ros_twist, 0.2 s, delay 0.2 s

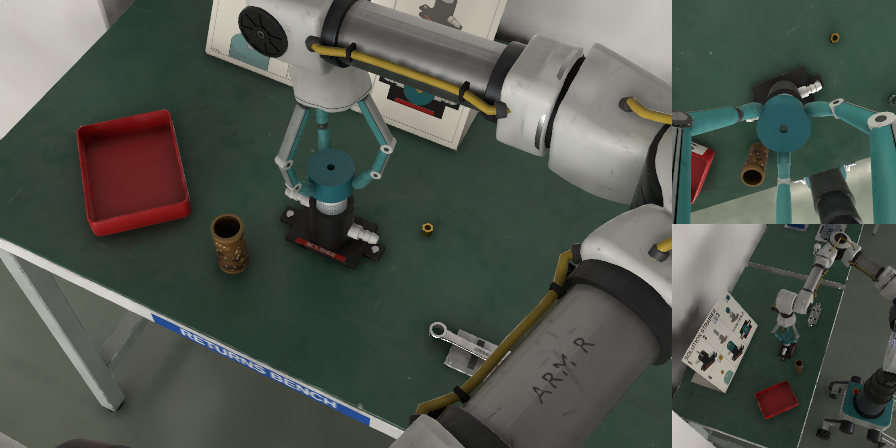R 532 6 131, 0 0 -100, -78 -62 0, 50, tips 0 -32 199, 27 16 200, -27 15 199. Base. Camera 39 -253 845, 50 26 -83, 45 -89 0

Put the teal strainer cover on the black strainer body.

twist: {linear: {x: -0.004, y: 0.001, z: -0.023}, angular: {x: 0.00, y: 0.00, z: 0.00}}
gripper: {position: 0.035}
thumb: {thumb_x: 0.000, thumb_y: 0.000, thumb_z: 0.000}
index: {index_x: 0.000, index_y: 0.000, index_z: 0.000}
middle: {middle_x: 0.003, middle_y: 0.007, middle_z: -0.002}
cmd_vel: {linear: {x: 0.000, y: 0.000}, angular: {z: 0.00}}
